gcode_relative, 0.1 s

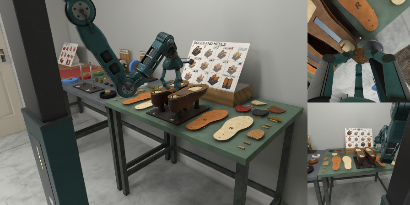R 469 -94 204, 0 -1 -100, -95 -31 1, 35, tips 0 -24 152, 23 13 152, -23 14 152. Base. Camera -344 -880 553, 61 71 -35, 74 -67 -6

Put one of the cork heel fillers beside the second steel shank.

G91 G1 X-0.5 Y2.9 Z0.1 A-0.1 B-0.1 C-0.1 S20.3
